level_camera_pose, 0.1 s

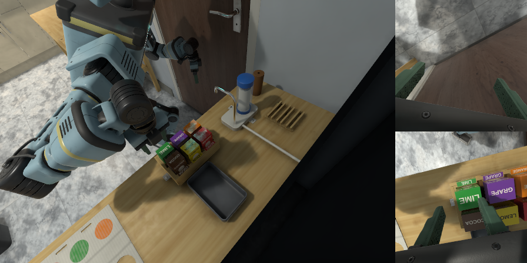R -201 456 295, -12 99 12, 73 0 69, 53. L -125 768 1001, 0 100 0, -3 0 100, 110. Base. Camera 1399, -12 81 58, 99 15 0
R450614324488599512573500569053 L469692500500600500497500600110 B500500500

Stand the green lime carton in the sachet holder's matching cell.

R445607320488598512573500569053
